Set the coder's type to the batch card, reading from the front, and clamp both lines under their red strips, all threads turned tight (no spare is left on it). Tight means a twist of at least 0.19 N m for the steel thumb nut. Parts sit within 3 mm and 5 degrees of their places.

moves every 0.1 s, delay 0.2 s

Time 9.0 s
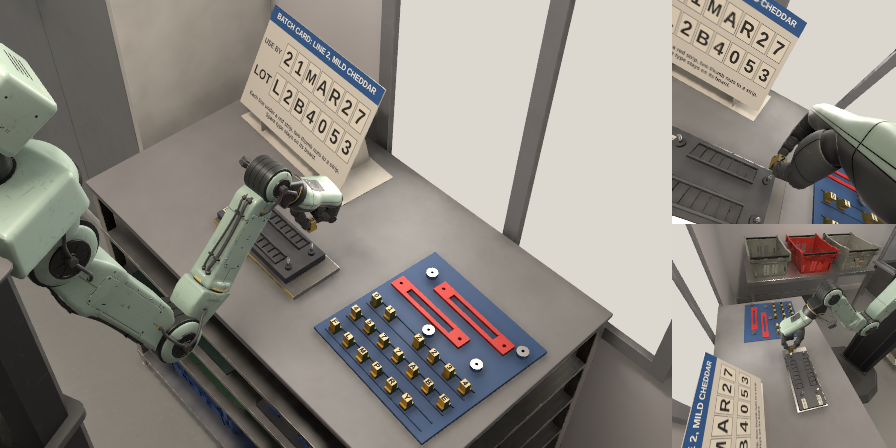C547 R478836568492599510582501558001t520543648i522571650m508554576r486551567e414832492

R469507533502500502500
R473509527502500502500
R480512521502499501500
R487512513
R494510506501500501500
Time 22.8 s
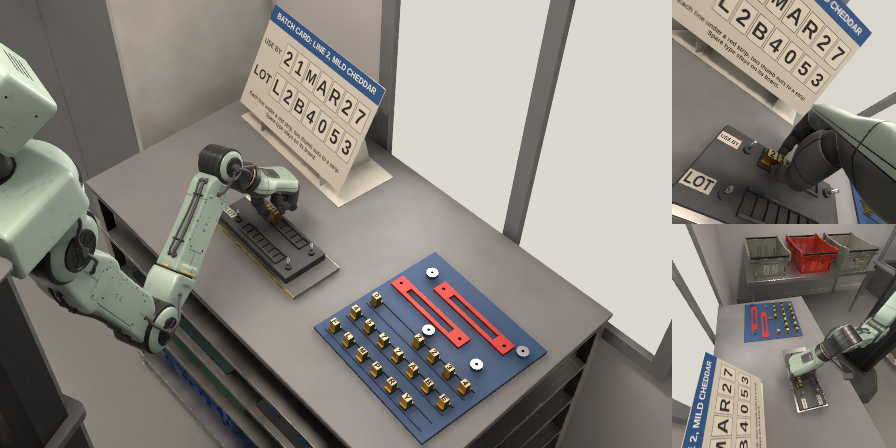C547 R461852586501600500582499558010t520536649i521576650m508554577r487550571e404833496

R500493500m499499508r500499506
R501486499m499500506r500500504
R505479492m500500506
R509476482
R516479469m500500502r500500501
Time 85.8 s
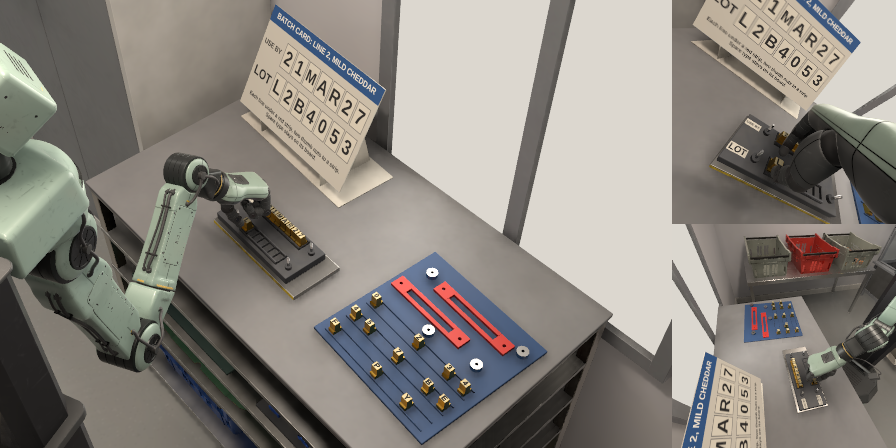C547 R446847579503600502581497558007t520537649i521575650m508551586r487548578e398836488

R537485469499501501500m500501502
R541491466
R542495465
R542498465
R543500465500501500500
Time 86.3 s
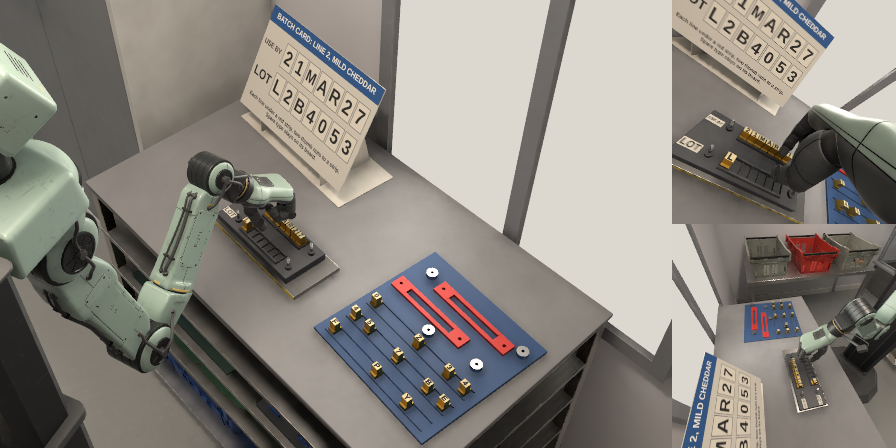C547 R464839564502600502582498558008t520537649i521575650m508552589r487548580e404836485

R543500465
R542500465499501500500
R542500465
R542500465
R542500465499501499500
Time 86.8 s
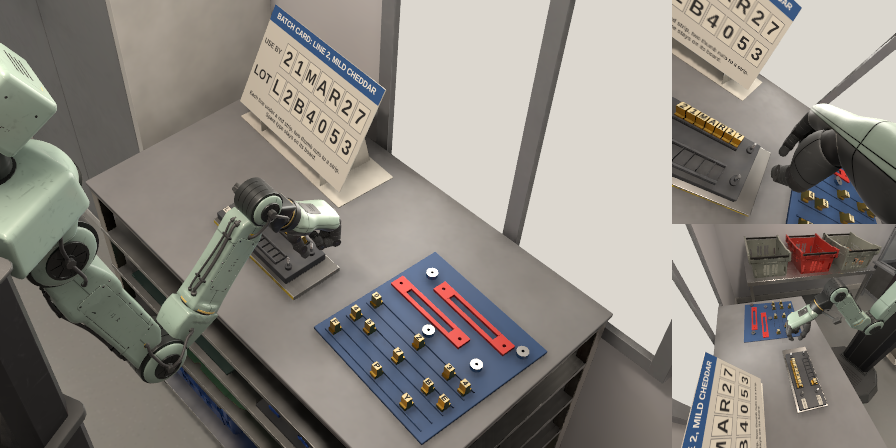C547 R487838544501600501582499557008t520537649i521575650m508552589r487548580e413835481

R542500465
R542500465499501500500
R542501465
R542503465500501500500
R541506466
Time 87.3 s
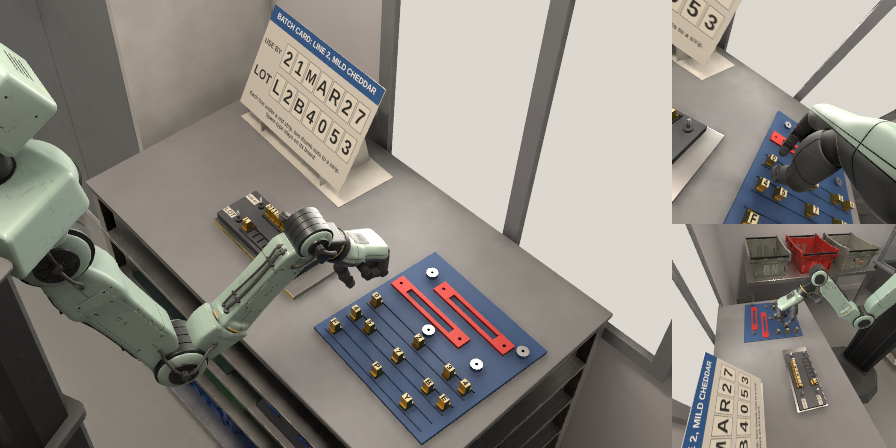C547 R513839522500600500583500556008t520537649i521575650m508552589r487548580e425832477

R539510467
R536515470499501500500
R527519478
R517521486
R508517493
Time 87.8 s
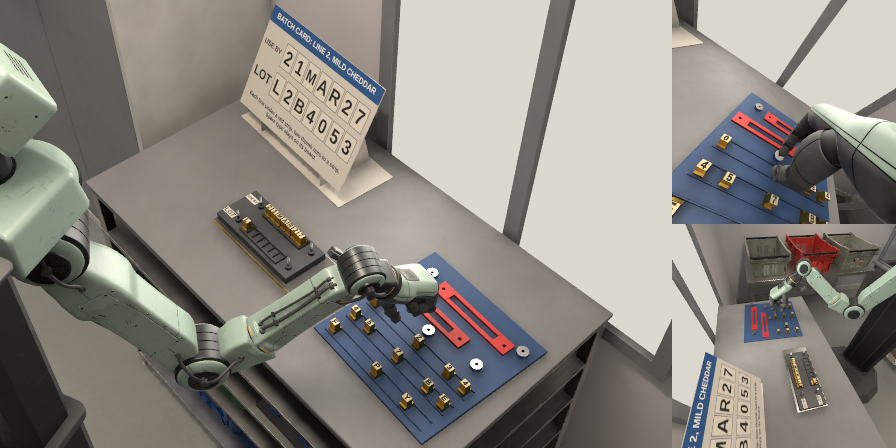C547 R533845505499600500583501555007t520537649i521575650m508552589r487548580e436828471

R502512498
R500506500
hold
hold
hold
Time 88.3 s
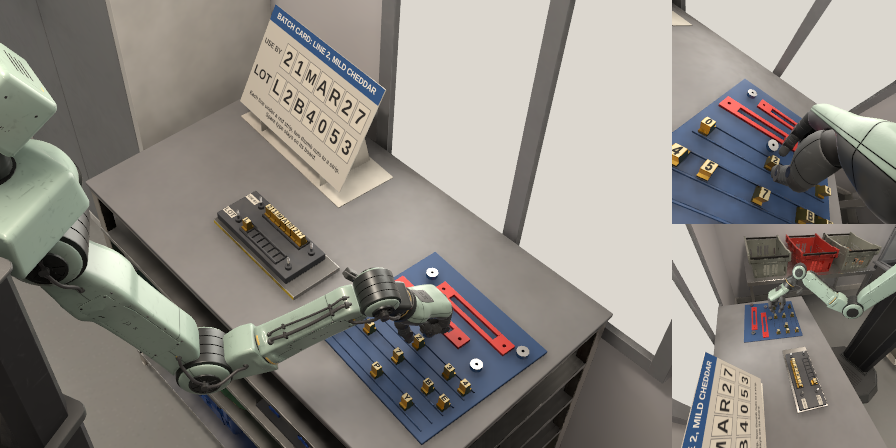C547 R535851503500600500583500555007t520537649i521575650m508552589r487548580e435828470

hold
R502503502
R505507504
R504511504
R503513502
R501512501
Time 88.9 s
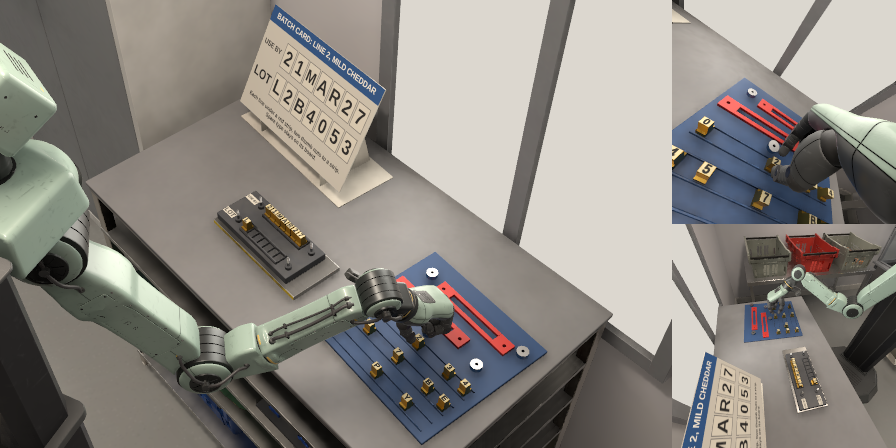C547 R537855504499600500583501555007t520537649i521575650m508552589r487548580e435828471

R500508500
R499504500
hold
hold
Rt500502500i500499500
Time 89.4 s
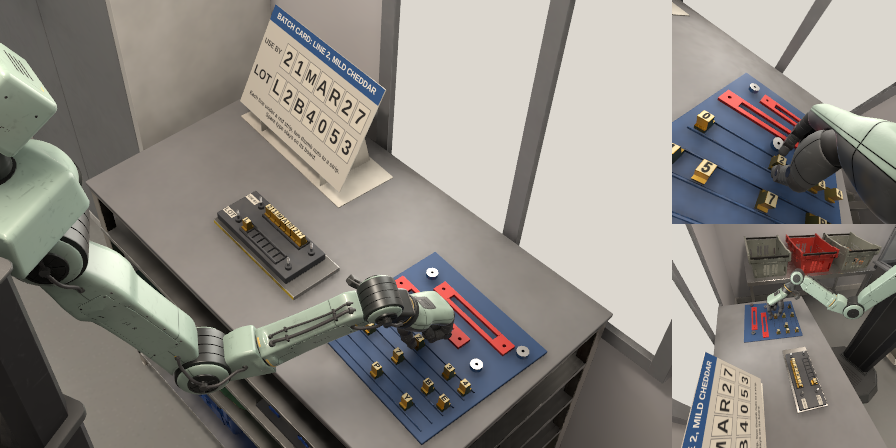C547 R537858505500600500583500555007t520537649i521575650m508552589r487548580e434828471

Rt500505500i500496500
hold
Rt499505500i500496500
Rt500499500i501496500
Rt500503499i500498499
Rt501508498i501494498m500500498r500500498
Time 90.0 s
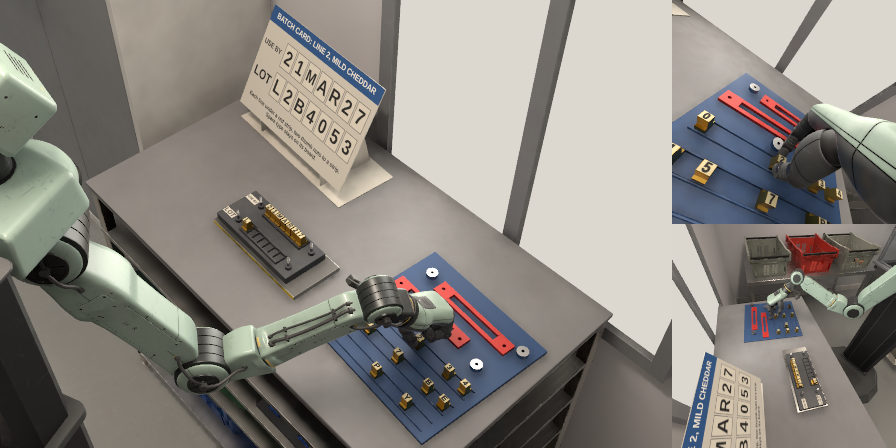C547 R537858505500600500583500555002t519541649i521571650m508552589r487548580e434828471

Rt501513496i501491497m500500496r500500496
R500499500
R500493500i502489497m500500496r500500496
R500485501m500500496r500500497
R497473503m500500496r500500497
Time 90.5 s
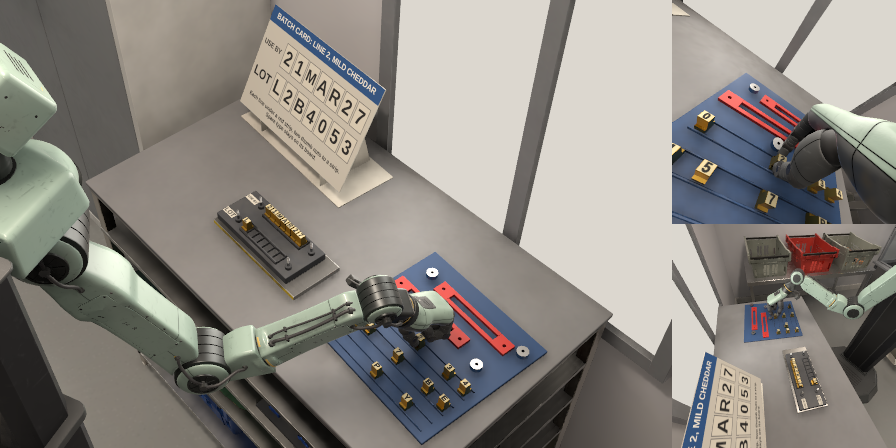C547 R537857505500600500583500555000t520543648i521571650m508553585r487549575e435828471

R492463506m500500496r500501497
R482462514501500501500
R472467522m500500496r500501497
R464477528502499502500
R460485532502499502500t502510497m500501497r500501497
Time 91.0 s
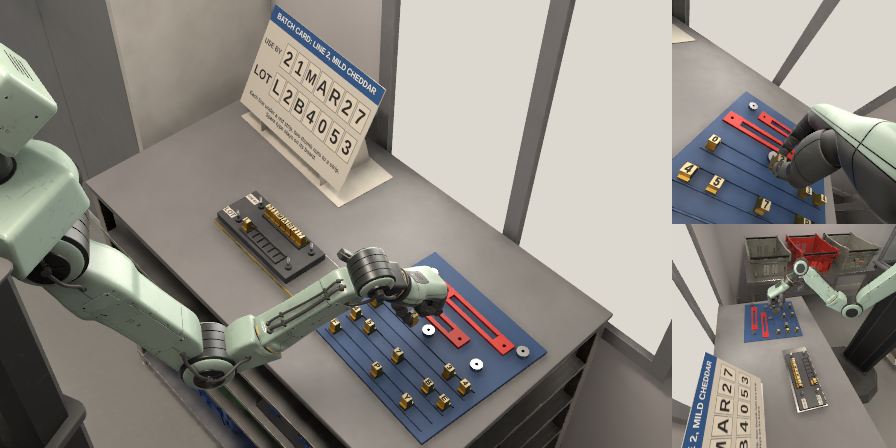C547 R527838512500600501583500555000t519543648i522571650m508553578r487550570e436827474

R458492533502499503500
R457497533502499503500
R457499533502499502500r500501499
R458500534502499502500
R458500534502499503500
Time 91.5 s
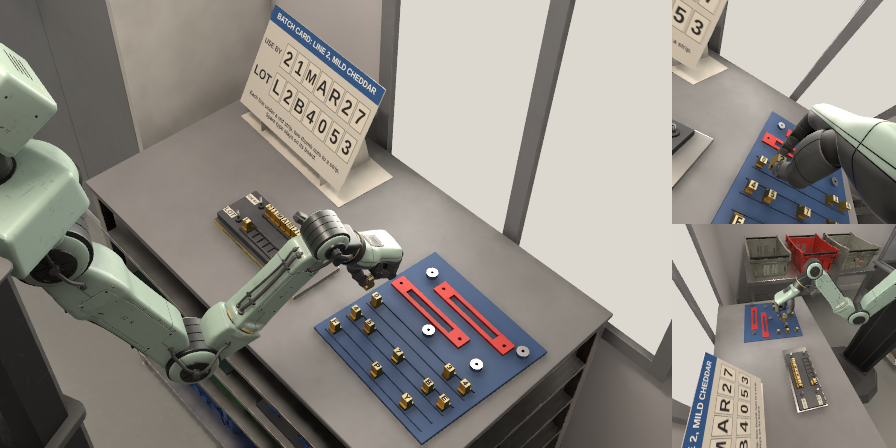C547 R507835529497600505583500556000t520543648i522571650m508554576r487551568e425832479

R458500533503499503500
R458500533
R458501533502499502500
R458500533503499503500
R458500533503499503500
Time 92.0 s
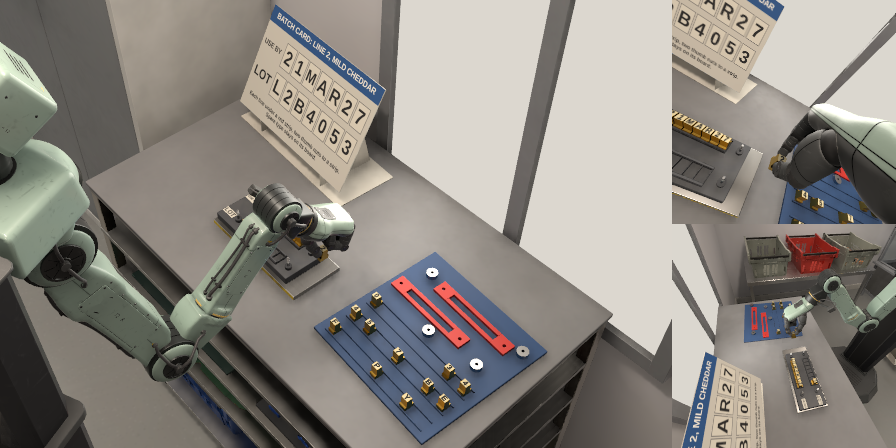C547 R483835548494599508582500557000t520543648i522571650m508554576r487551567e413835482

R458501533502499502500
R458503532502499502500
R460506531502499503500
R463508529502499502500
R471510523502499502500
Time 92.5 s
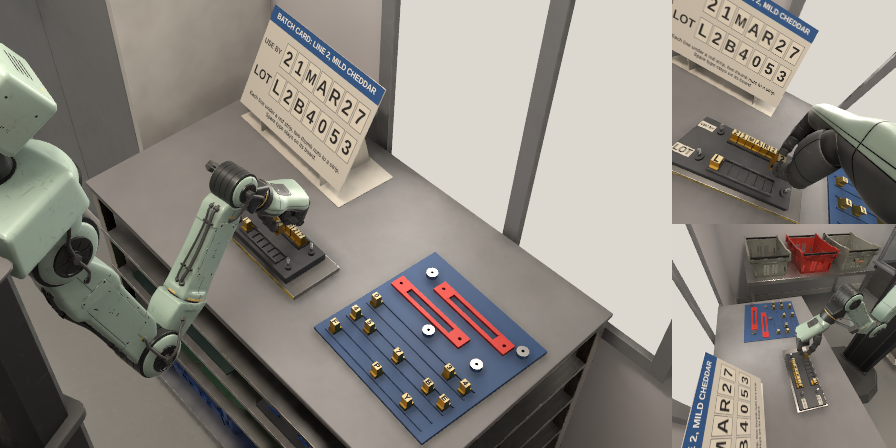C547 R460837566490599512581501558000t520543648i522571650m508554576r487551567e405836485

R479512517
R488511510502500501500
R495509504
R498505500
hold
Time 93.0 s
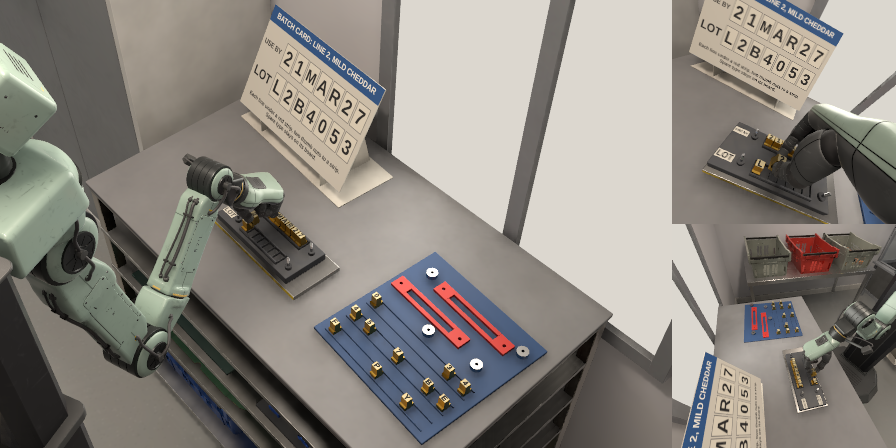C547 R450842575488598514581501559000t520543648i522571650m508554576r487551567e401837484

hold
hold
hold
R498506499502501497500
R496513498504501495500
R496515499
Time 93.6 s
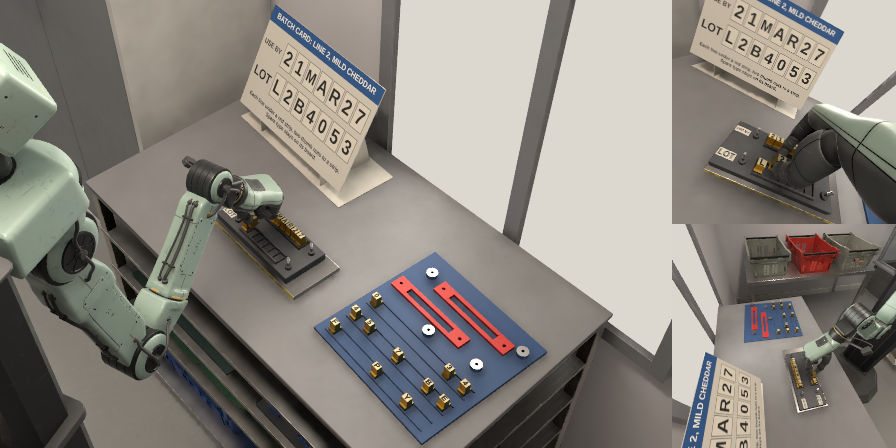C547 R449845574491598516581498558000t520543648i522571650m508554576r487552567e399837482

R498513500
R500509501
R500506500
R501503499500500499500
R501501499498500498500
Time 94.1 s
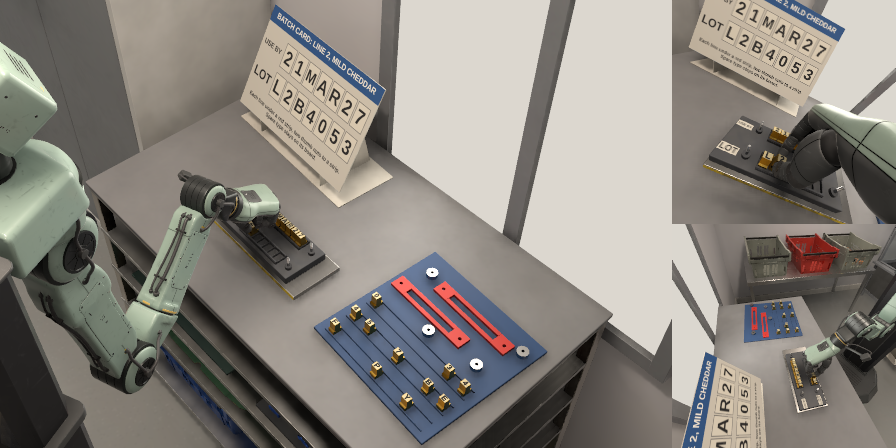C547 R449850574492598518581496558000t520543648i522571650m508554576r487552567e396838477

R499500501495501496500
R497501503493501493500
R496502504492500492500
R496502504492499493500
R498501503495500496500
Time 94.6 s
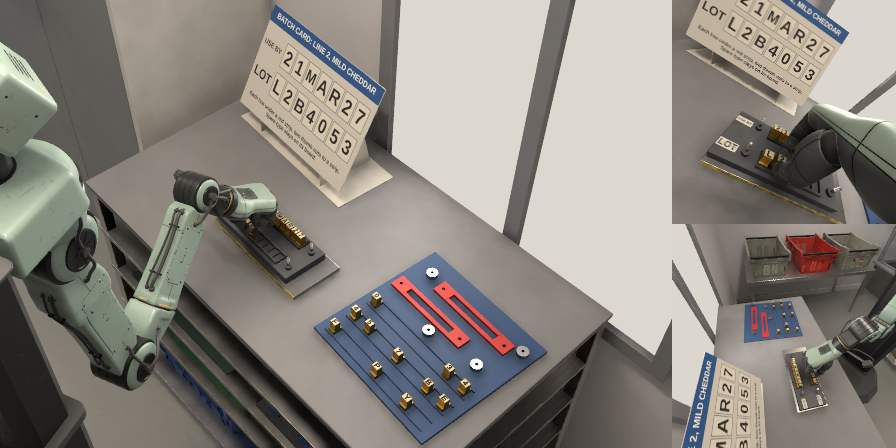C547 R448851575502600509581494558000t520543648i522571650m508554576r487552567e396838480

R500500501498500499500
R500500500
hold
hold
Rt501505499i501494498
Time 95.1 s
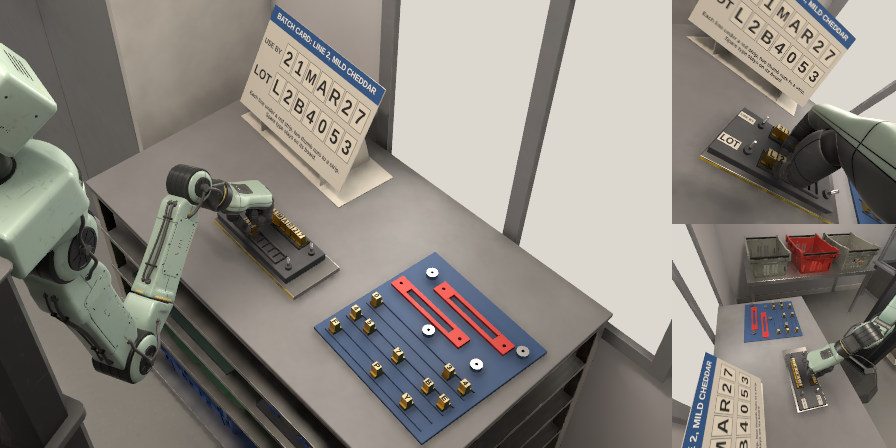C547 R448851576505600504581494559000t520543648i522571650m508554576r487552567e396837482

R500499500t501500500i500499500
Rt500499500i500501500
hold
Rt500500499i500501500
Rt500499500i500501500
Rt500496500i500504500
hold
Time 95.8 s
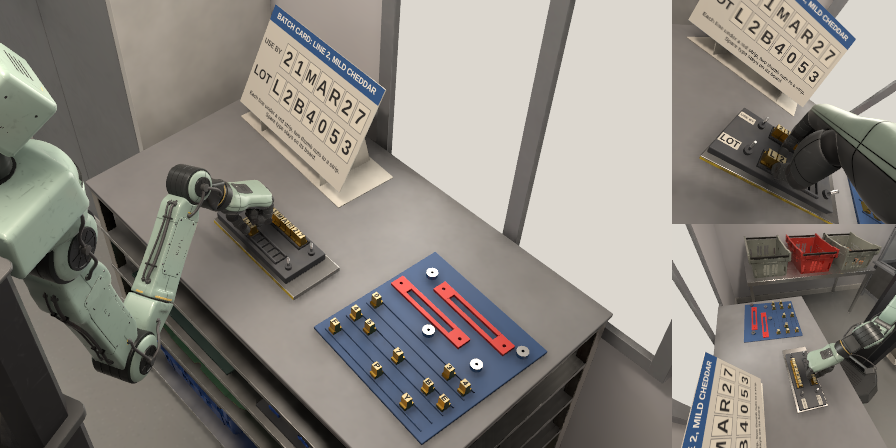C547 R448851576505600504581494559004t520540648i522573651m508554576r487552567e396837482

Ri499503500m500500502r500498504
R500499500t499499500m500501505r500497507
R500494500m500499505r500497508
R501487499m500499508r500499507
R506481494t500499500m500500505r500500505
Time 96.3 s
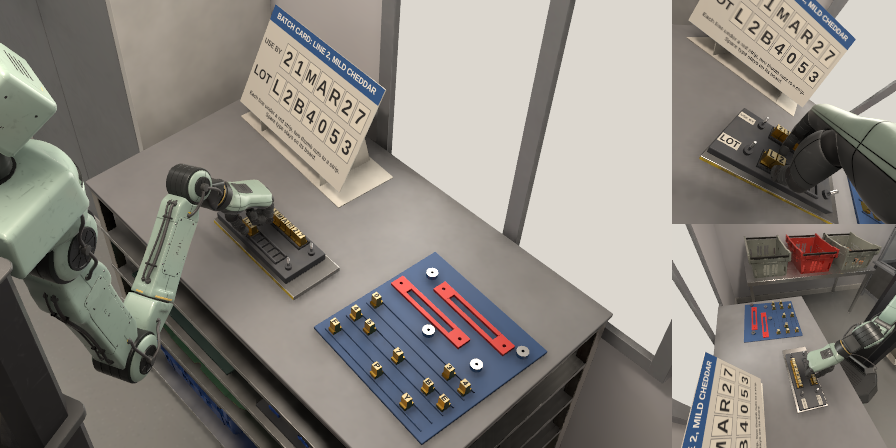C547 R448850575505600504581494559009t520537649i521577650m508554581r487548574e396837482

R513477486m500501504
R523480476499501501500m500500503r500500502
R531485467
R534490463
R535495462m500500502
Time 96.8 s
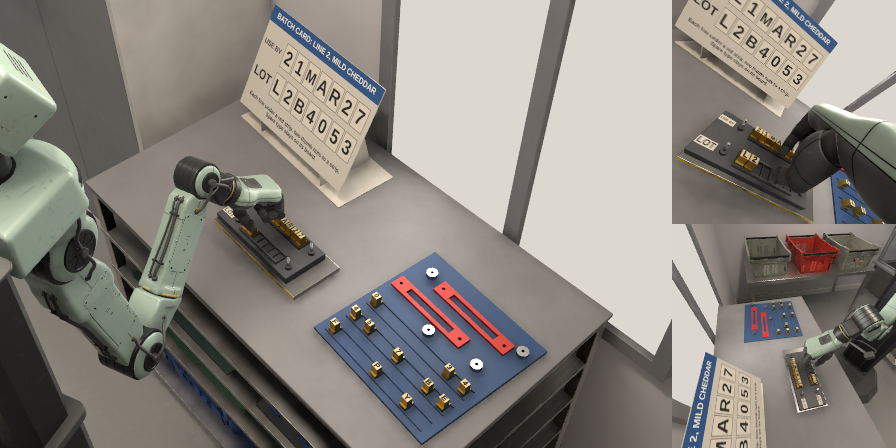C547 R459839563504600504581495558010t520536649i521577650m508553588r487548580e400837483

R536498462499501500500
R536499462
R536499462499501500500
R536500462499501501500
R536500462
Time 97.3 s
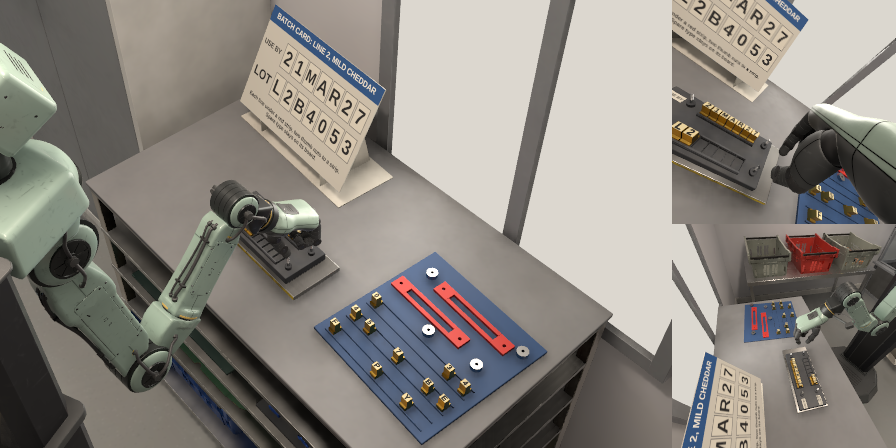C547 R477838544503600503582496558010t520536649i521577650m508553590r487548580e404837477

R535500462499501500500
R535500462
R536500462499501500500
R536500462499502500500
R536500462
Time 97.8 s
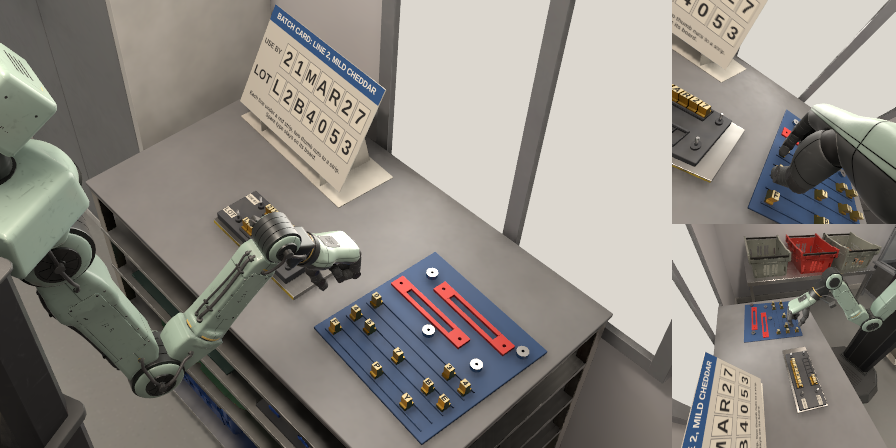C547 R497838522502600502582497557010t520536649i521577650m508553590r487548580e412836474

R536499462499501500500
R535500462
R535501462499501500500
R536502462
R535504462499501500500
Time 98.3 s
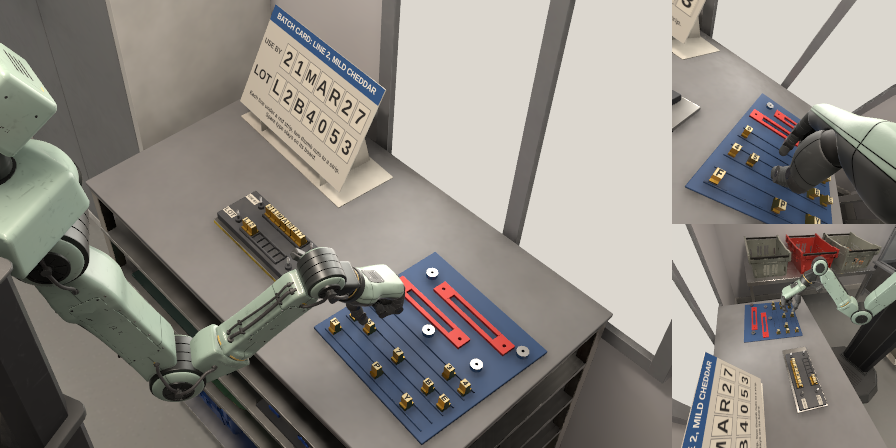C547 R516839501501600501583499555010t520536649i521577650m508553590r487548580e425833469

R534506463
R532511465499501500500
R529516469
R521519478
R513520486
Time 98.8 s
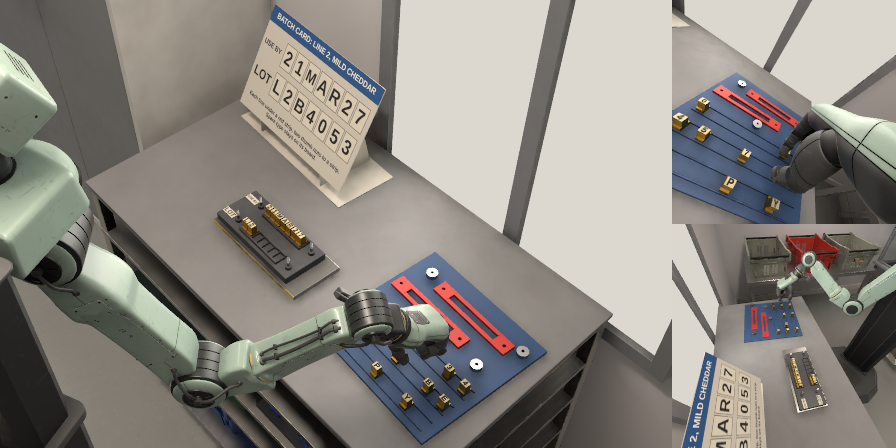C547 R534844481499600501584500554010t520536649i521577650m508553590r487548580e437828462

R506516493
R501511499
hold
R500501501
R500500500
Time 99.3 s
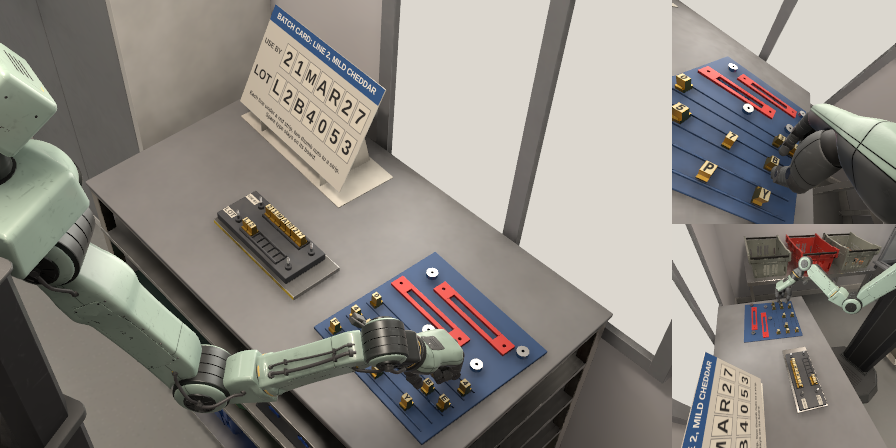C547 R538851477500600500584500554010t520536649i521577650m508553590r487548580e436828461

hold
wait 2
R503503502
R505507504
R504511503
R502514502500499500500
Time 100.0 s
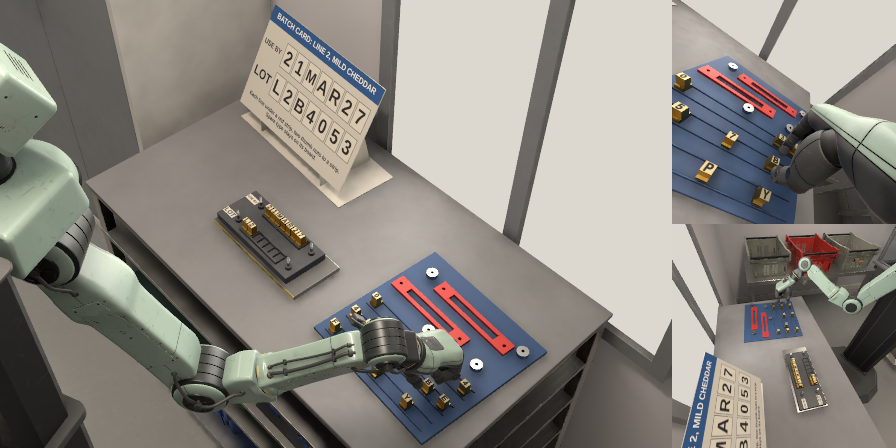C547 R539852478500600500584500554010t520536649i521577650m508553590r487548580e437828461

R501512501
R500508500
hold
R499501500
hold
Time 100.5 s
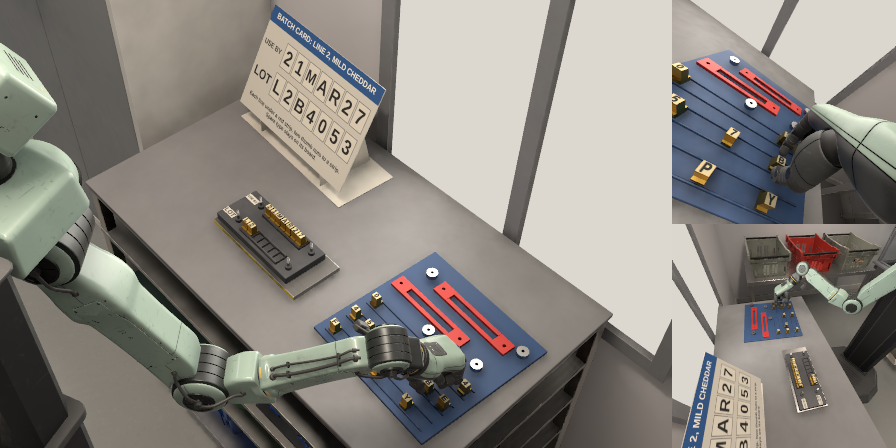C547 R540858478500600500584500555010t520536649i521577650m508553590r487548580e436828461

hold
Rt500501500i500497500
Rt500504500i501494500
Ri501494500
Rt500504500i501494500
Rt500504500i501494500
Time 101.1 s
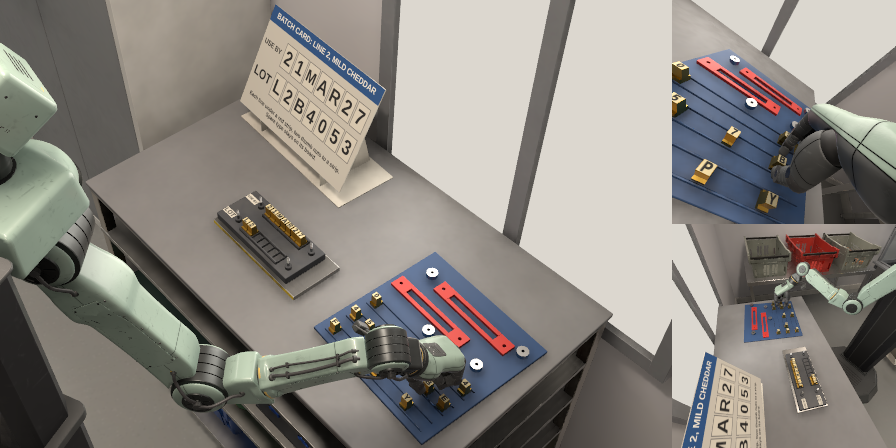C547 R540858478500600500584500555004t520539649i522572651m508553590r487548580e436828461

Rt500501500i500499499
Rt500503499i500494498m500499499r500500499
Rt501508497i501490496m500499496r500500497
R500499500t501511497i502487496r500500496
R500493500t501511497m500500496r500500496
